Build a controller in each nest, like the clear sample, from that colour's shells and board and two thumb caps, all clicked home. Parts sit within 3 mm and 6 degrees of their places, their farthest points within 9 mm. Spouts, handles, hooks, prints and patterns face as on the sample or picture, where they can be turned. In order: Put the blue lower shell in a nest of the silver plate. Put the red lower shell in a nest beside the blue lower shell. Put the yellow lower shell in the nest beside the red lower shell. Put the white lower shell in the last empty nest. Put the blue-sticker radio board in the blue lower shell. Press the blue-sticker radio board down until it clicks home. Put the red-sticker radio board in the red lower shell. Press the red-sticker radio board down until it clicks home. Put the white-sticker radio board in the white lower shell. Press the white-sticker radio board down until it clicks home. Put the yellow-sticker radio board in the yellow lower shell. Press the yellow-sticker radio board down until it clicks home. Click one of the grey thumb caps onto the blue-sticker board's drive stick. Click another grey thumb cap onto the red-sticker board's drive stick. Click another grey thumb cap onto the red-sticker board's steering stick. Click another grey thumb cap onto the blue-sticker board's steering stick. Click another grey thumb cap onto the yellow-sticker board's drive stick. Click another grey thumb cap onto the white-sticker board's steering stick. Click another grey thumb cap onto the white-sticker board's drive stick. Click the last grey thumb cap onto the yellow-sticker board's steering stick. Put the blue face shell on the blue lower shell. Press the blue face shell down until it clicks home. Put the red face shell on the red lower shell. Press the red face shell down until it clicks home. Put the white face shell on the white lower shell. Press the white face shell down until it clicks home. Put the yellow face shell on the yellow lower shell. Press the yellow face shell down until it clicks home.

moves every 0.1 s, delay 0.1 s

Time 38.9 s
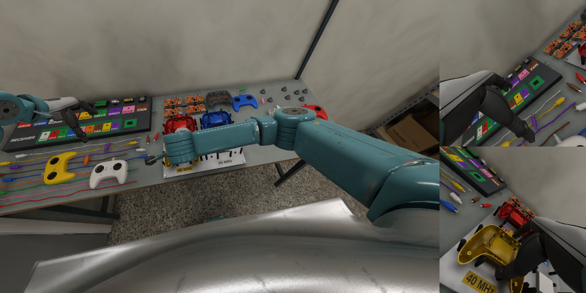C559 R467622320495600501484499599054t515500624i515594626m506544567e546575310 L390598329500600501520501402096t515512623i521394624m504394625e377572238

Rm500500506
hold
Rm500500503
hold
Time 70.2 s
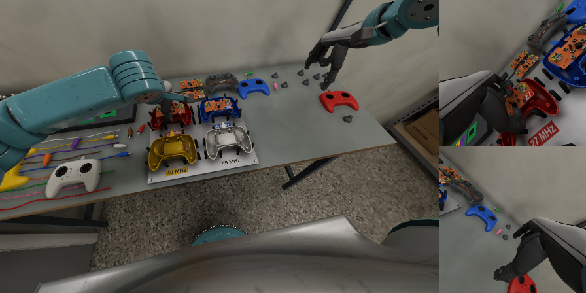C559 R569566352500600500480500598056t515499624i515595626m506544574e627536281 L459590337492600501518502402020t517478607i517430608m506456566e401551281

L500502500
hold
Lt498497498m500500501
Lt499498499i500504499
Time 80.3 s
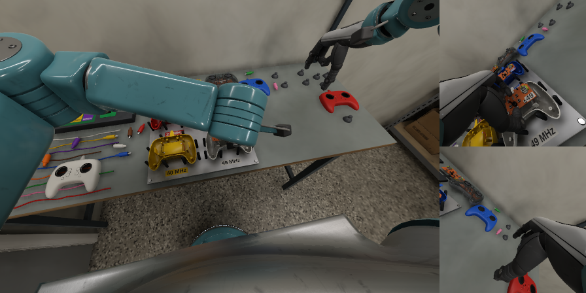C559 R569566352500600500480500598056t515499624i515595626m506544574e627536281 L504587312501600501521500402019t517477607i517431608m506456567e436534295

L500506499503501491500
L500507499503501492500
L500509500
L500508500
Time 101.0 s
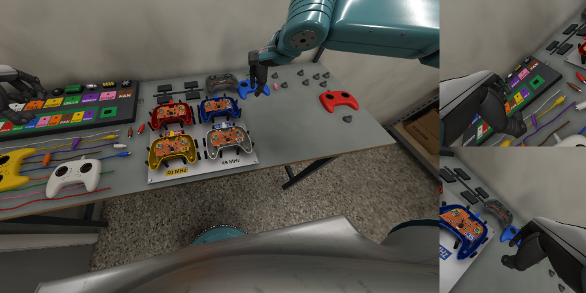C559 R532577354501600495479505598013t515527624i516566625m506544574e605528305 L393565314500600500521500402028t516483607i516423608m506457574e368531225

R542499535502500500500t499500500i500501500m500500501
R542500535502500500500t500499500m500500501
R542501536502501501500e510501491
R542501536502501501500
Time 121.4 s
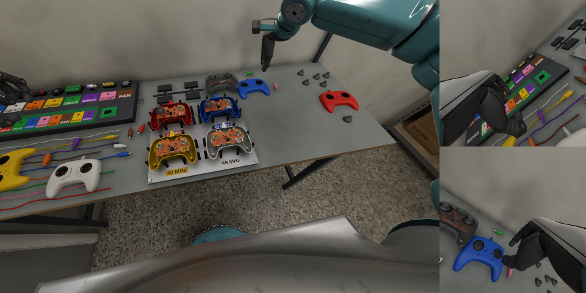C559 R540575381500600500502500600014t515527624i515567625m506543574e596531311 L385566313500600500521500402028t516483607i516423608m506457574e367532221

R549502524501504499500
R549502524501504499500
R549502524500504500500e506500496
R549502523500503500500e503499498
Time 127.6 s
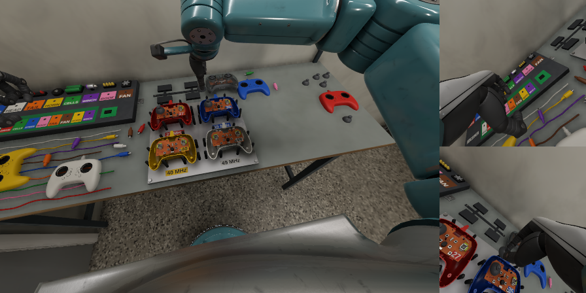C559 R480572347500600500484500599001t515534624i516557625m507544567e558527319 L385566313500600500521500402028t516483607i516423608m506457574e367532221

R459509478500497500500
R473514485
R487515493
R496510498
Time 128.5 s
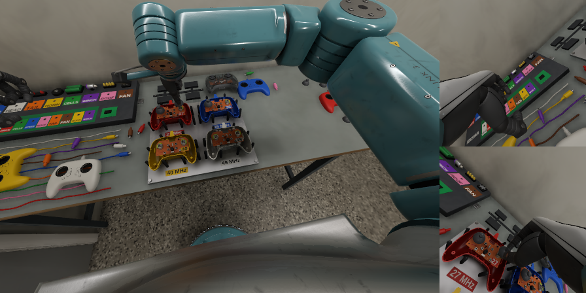C559 R468578340500600500481500598000t515535624i516557625m507544567e547530318 L385566313500600500521500402028t516483607i516423608m506457574e367532221

R499512502
R500510500
R500509500
R500510500
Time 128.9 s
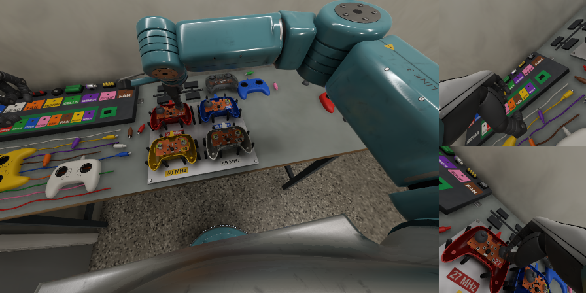C559 R467582341500600500481500598000t515535624i516557625m507544567e546532318 L385565313500600500521500402028t516483607i516423608m506457574e367532221

R500511500
R501514500
hold
Rt501505499i501495499
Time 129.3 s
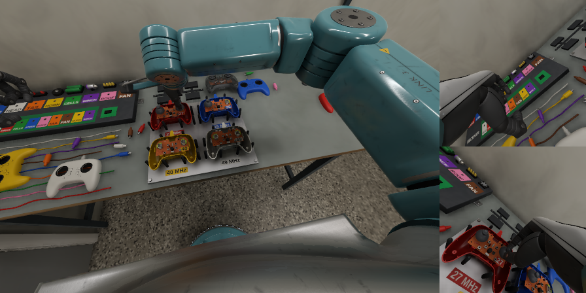C559 R467584341499600501481499598000t515534624i516556625m507544567e546533319 L385566313500600500521500402028t516483607i516423608m506457574e367532222

R500508499
R500504499
R500503500
R500501500
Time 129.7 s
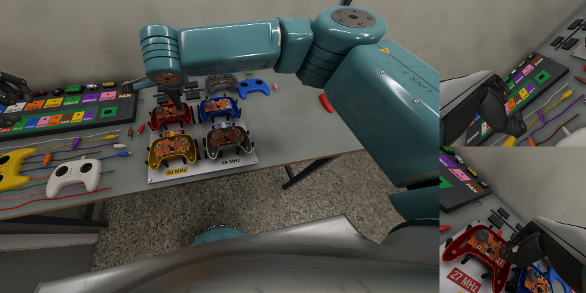C559 R467583341499600500481499598001t515534624i516556625m507544567e546533318 L385566313500600500521500402028t516483607i516423608m506457574e367532222

hold
hold
hold
R500501499t500504499i500496499
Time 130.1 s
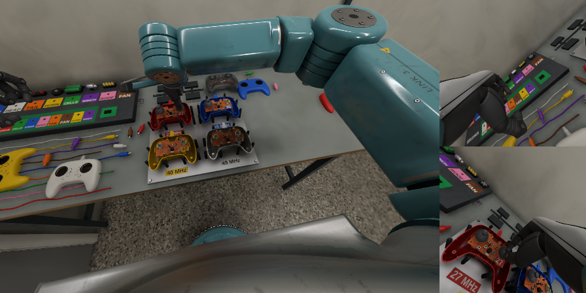C559 R467583341499600500481500598001t515534624i516556625m507544567e546533318 L385565313500600500521500402028t516483607i516423608m506457574e367532221

Rt500501500i500499500
R500500500t500499500i500501500
R500498500t500499500
R500491500t500498500i500502500
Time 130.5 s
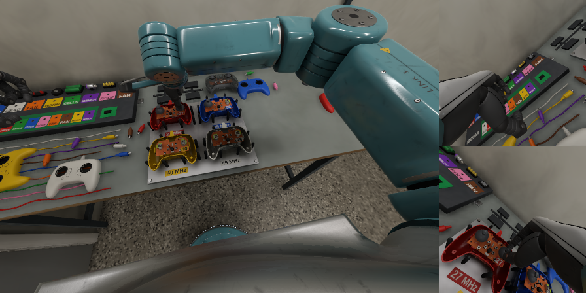C559 R467583341500600500481500598003t515532624i516557626m507544567e546533318 L385565313500600500521500402028t516483607i516423608m506457574e367532221

R501483500t500498500i500503500
R507478503t500495500i499508500m500500501e507485500
R516478507t500494500i499509500m500499503
R529484512500502500500t500497500m500500505
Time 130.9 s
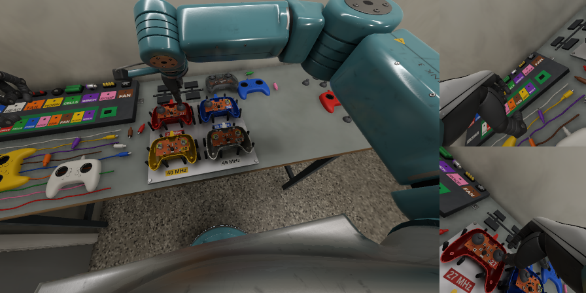C559 R471575342500600500481500598011t515528624i516563626m507543568e550528318 L385566313500600500521500402028t516483607i516423608m506457574e367532221

R541491517m500500505
R547497520500503500500m500501503
R549501521499503499500m500500502e544501498
R550502521499503499500m500500502e542501496
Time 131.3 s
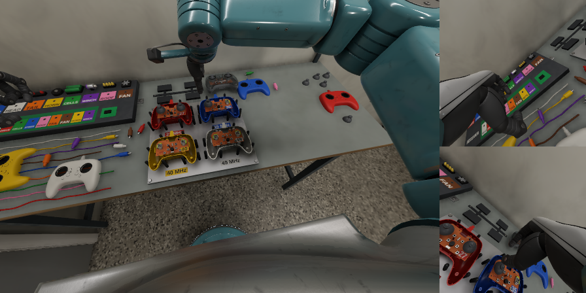C559 R487572349499600500485499599013t515527624i515567626m507544572e562528319 L385566313500600500521500402028t516483607i516423608m506457574e367532221

R550502521500503500500e543501493
R549503521500504500500
R549501521500504500500
R549502520500504500500
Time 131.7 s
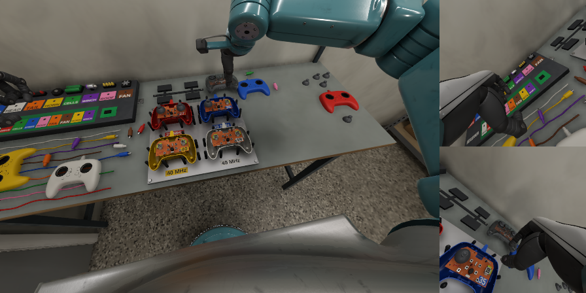C559 R510573359500600500490500600013t515527624i515567626m507543574e584529315 L385566313500600500521500402028t516483607i516423608m506457574e367532221

R549502521500504499500
R550502521500504499500e530501486
R550501521500504500500e529500485
R549501521500504500500e526502485
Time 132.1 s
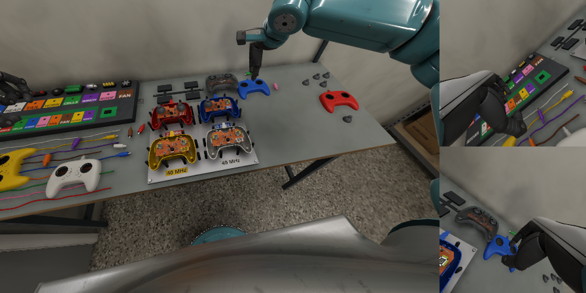C559 R532574369500600500496500600013t515527624i515567626m507543574e598530309 L385566313500600500521500402028t516483607i516423608m506457574e367532221

R549502521500504500500e522503486
R549502520500504500500e520503486
R549502520500504500500e518504487
R549502521501504500500e514502489
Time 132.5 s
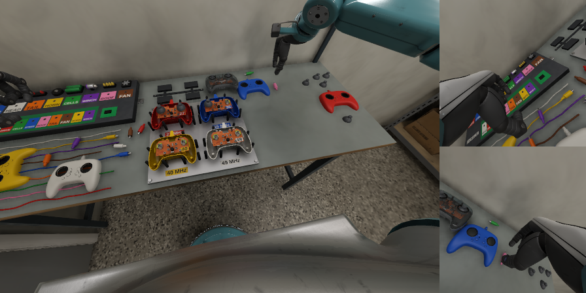C559 R553575378500600500502500600013t515527624i515567626m507543574e607532304 L385566313500600500521500402028t516483607i516423608m506457574e367532221

R549502521500504499500
R550501521500504499500
R549502521500503500500
R549502521501503500500
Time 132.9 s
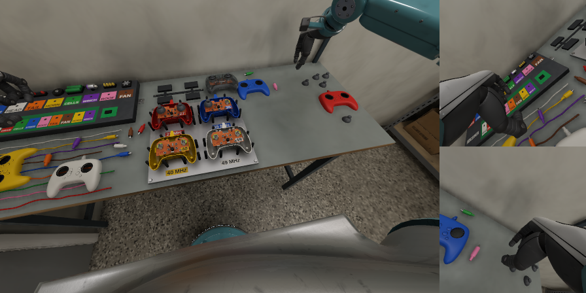C559 R574576387500600499507501600013t515527624i515567626m507543574e610533301 L385566313500600500521500402028t516483607i516423608m506457574e367532222

R549502520501503500500
R549503520500503500500
R548505520500503500500
R542513518501503499500e493502506
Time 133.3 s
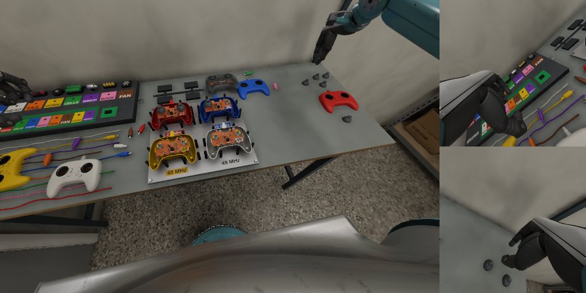C559 R594577396499600499511501599013t515527624i515567626m507543574e609535302 L385566313500600500521500402028t516483607i516423608m506457574e367532222

R533520514501502499500
R519521509
R507520504500501500500
R502512501
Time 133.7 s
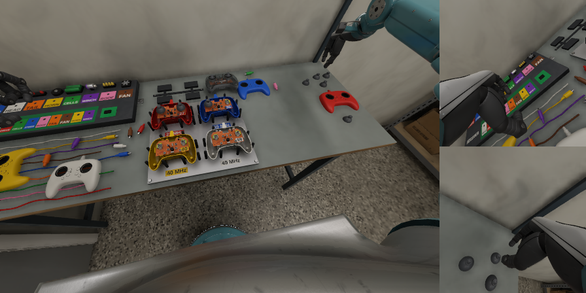C559 R604585400500600500513500599013t515527624i515567626m507543574e607537304 L385566313500600500521500402028t516483607i516423608m506457574e367532221

R500504500
hold
hold
R500505499
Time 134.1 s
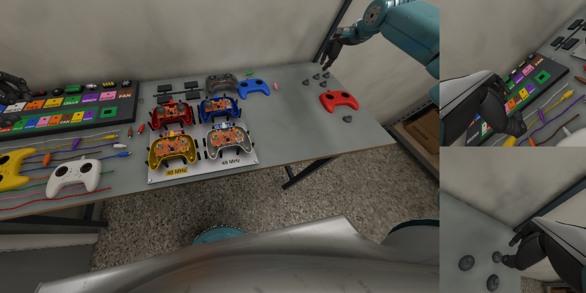C559 R604586400500600500514500599013t515527624i515567626m507543574e607537304 L385566313500600500521500402028t516483607i516423608m506457574e367532221

R501511499
R501517499
R501519499501501499500
R500516499
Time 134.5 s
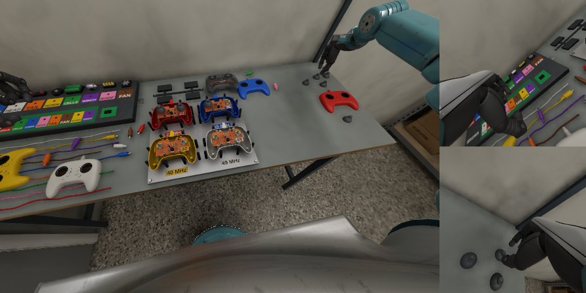C559 R604593400501600500514500599013t515527624i515567626m507543574e607540303 L385566313500600500521500402028t516483607i516423608m506457574e367532221

R500511500
R500506500
hold
hold
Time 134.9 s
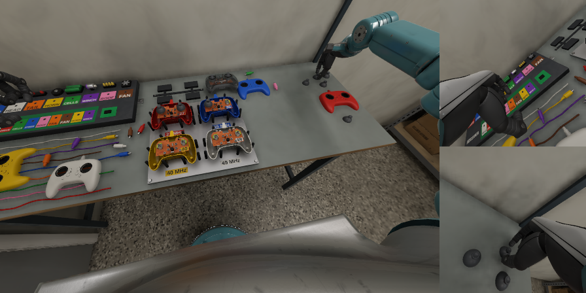C559 R604596400501600501514499599013t515527624i515567626m507543574e607541303 L385566313500600500521500402028t516483607i516423608m506457574e367532221

Rt500503500i500496500
Rt500505500i500494500
Rt500505500i500494500
Rt500505500i500494500
Rt500505500i500494500
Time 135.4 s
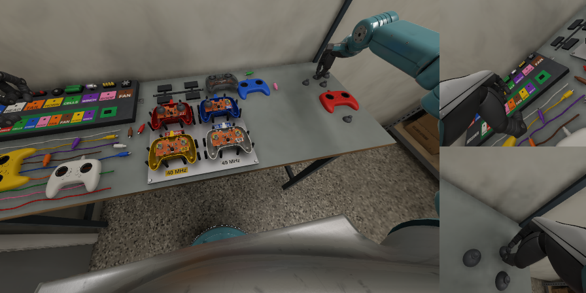C559 R604596400501600501514499599005t515532624i515561626m507543574e607541303 L385566313500600500521500402028t516483607i516423608m506457574e367532221

Rt500505500i501494500
Rt500501499i500497499
Rt501504498i501494498m500500499
R500499500t501505498m500500497
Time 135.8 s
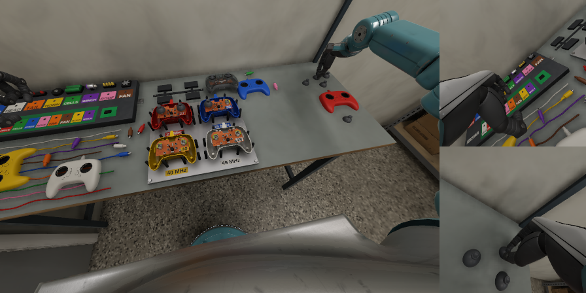C559 R604595400501600501514499599002t515534624i516557626m507543574e607541303 L385566313500600500521500402028t516483607i516423608m506457574e367532221

R500493500t501507498i501495498
R500484500t500506499m500500497
R500472500t500505499m500500497
R498463499500499500500m500500497
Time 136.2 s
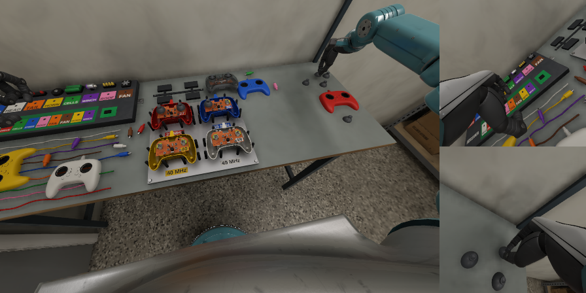C559 R604591400501600501515499599000t515535624i516557625m507544571e607540303 L385566313500600500521500402028t516483607i516423608m506457574e367532221

R488462494500498500500
R477467489499498500500m500500497e507484493
R465478483499497500500e509488492
R457487478500496501500e511493490
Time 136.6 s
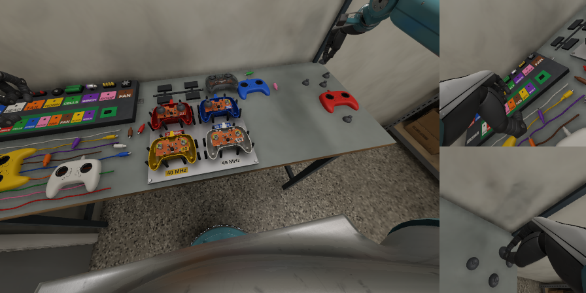C559 R597576396501600500512499599001t515535624i516556625m507544567e610534302 L385566313500600500521500402028t516483607i516423608m506457574e367532221

R453494476500495501500
R452496475500495500500
R451499475499495500500
R451499475499495501500
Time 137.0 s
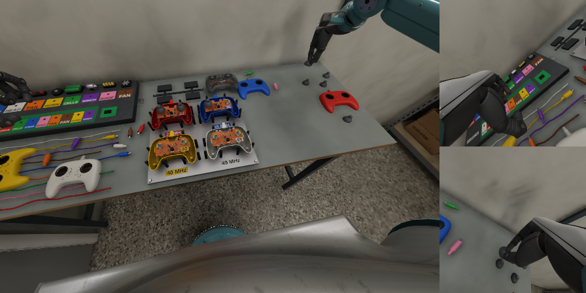C559 R578573386501600501505499600001t515535624i516556625m507544566e613532298 L385566313500600500521500402028t516483607i516423608m506457574e367532221

R451499475499495501500
R452498476500495500500e493495506
R452498476500495500500
R452498475499494500500
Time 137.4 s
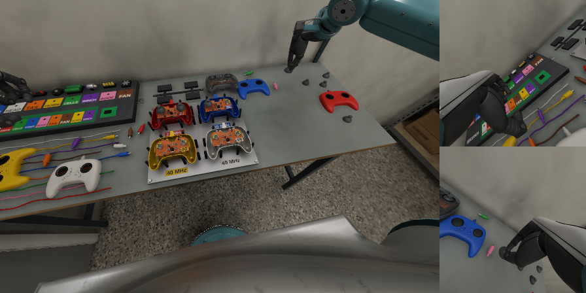C559 R554573374501600501497499600001t515535624i516556625m507544566e610531301 L385566313500600500521500402028t516483607i516423608m506457574e367532222

R451499475499494500500
R451498476500495501500
R451498476500495501500t502505499e479494515
R452498475499495500500e476492516
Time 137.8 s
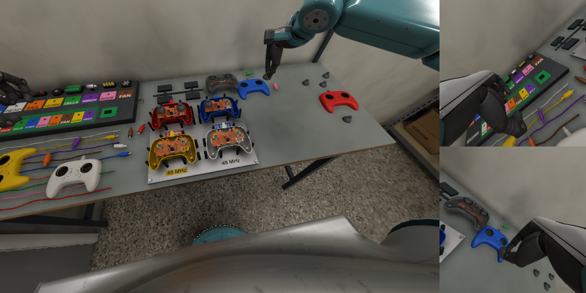C559 R534572363500600501489499599001t515535624i516556625m507544566e603530306 L385566313500600500521500402028t516483607i516423608m506457574e367532222

R452498475499495500500e474494516
R452500476500496500500e471497516
R455503477500497500500e469498515
R460508479500497500500e471501513
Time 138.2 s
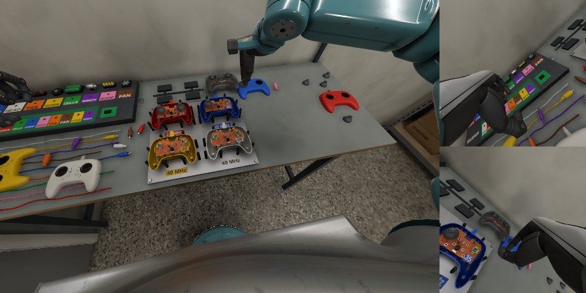C559 R516572353500600501484499599001t516535624i516556625m507544566e594528312 L385566313500600500521500402028t516483607i516423608m506457574e367532221

R474514487e479505509
R487515494
R496510498500499501500
R499503499
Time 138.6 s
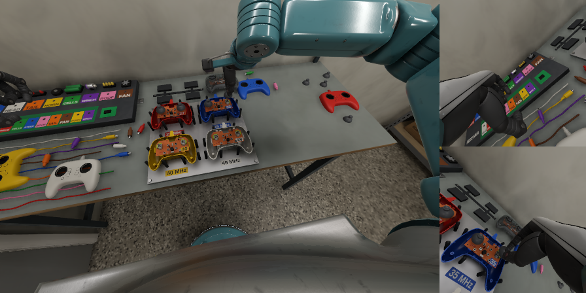C559 R506577348501600501481499598001t516535624i516556625m507544566e584529315 L385565313500600500521500402028t516483607i516423608m506457574e367532221

hold
hold
R500507501t499505498
R500513502
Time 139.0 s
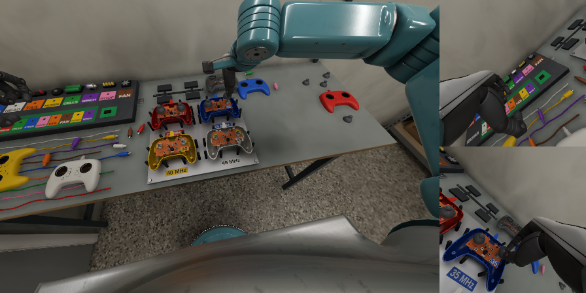C559 R506578348500600501481499598000t516535624i516557625m507544566e585531315 L385565313500600500521500402028t516483607i516423608m506457574e367532221

R500514501
R499511500
R500510500
R500510500
